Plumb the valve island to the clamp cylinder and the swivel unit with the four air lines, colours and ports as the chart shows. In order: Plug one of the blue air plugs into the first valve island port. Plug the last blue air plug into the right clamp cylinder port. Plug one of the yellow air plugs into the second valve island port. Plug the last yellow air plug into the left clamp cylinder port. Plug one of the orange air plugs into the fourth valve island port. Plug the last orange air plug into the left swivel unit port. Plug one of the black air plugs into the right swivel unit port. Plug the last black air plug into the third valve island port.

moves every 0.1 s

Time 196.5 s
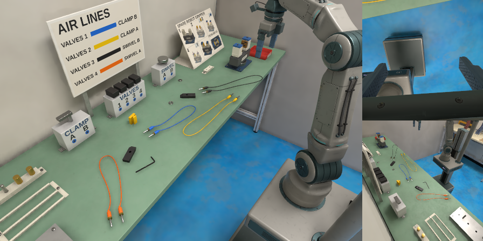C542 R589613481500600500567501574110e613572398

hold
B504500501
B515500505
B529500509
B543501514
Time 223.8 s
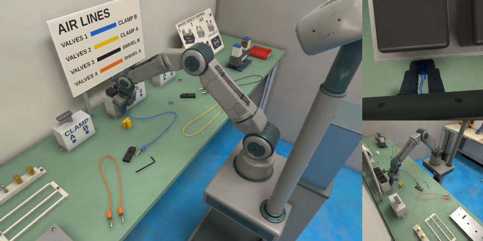C542 R429696488472594520559500581012e518602444

hold
hold
hold
hold
hold
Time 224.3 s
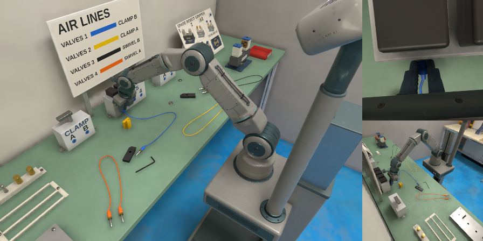C542 R429696488472594520559500581012e518602444

hold
hold
hold
hold
hold
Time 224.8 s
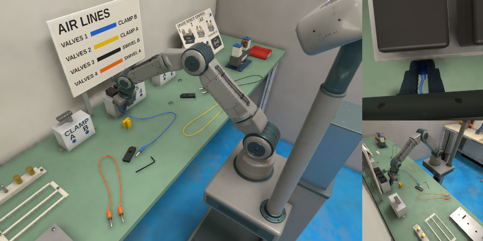C542 R429696488472594521559500581012e518602444

hold
hold
hold
hold
hold
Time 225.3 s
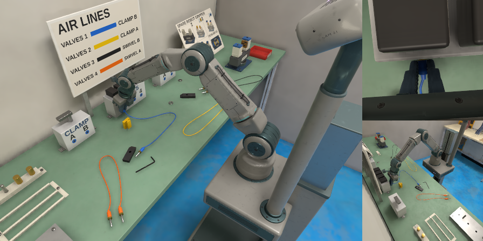C542 R429696488472594521559500581012e518602444

hold
hold
hold
hold
hold
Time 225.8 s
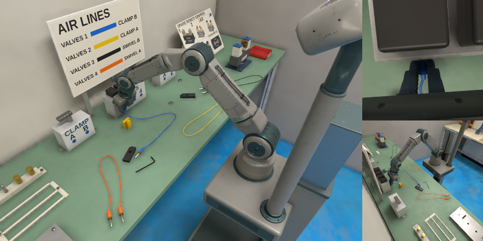C542 R429696488472594521559500581012e518602444

hold
hold
hold
hold
hold
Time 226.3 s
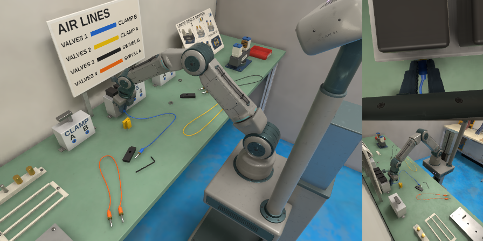C542 R429696488472594521559500581012e518602444

hold
hold
hold
hold
hold
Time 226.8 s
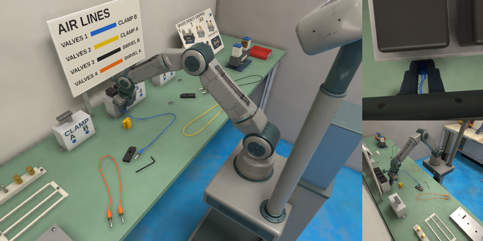C542 R429696488472594521559500581012e518602444

hold
hold
hold
hold
hold
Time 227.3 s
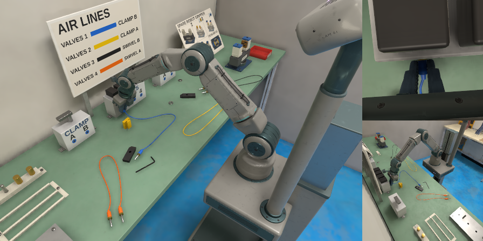C542 R429696488472594521559500581012e518602443

hold
hold
hold
hold
hold
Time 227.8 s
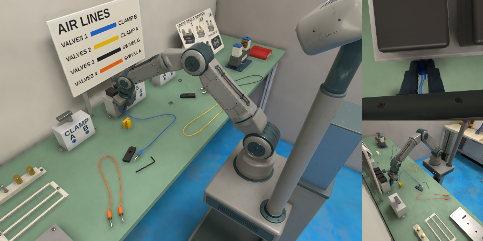C542 R429696488472594521559500581012e518602443

hold
hold
hold
hold
hold
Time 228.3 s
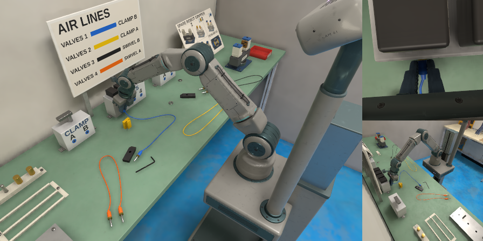C542 R429696488472594521559500581012e518602443

hold
hold
hold
hold
hold
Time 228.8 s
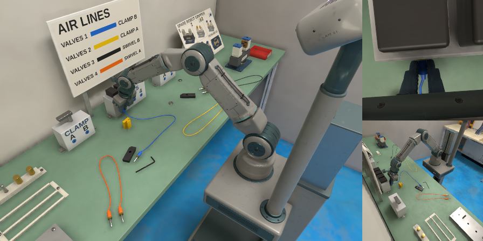C542 R429696488472594521559500581012e518602443

hold
hold
hold
hold
hold
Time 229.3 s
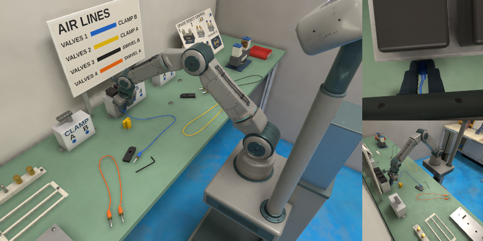C542 R429696488472594521559500581012e518602443

hold
hold
hold
hold
hold
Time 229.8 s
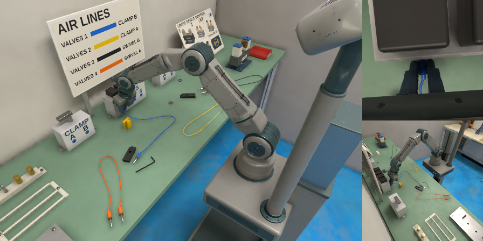C542 R429696488472594521559500581012e518602443

hold
hold
hold
hold
hold
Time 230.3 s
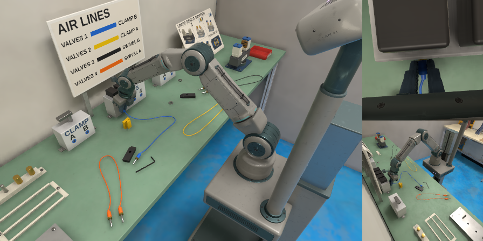C542 R429696488472594521559500581012e518602443

hold
hold
hold
hold
hold
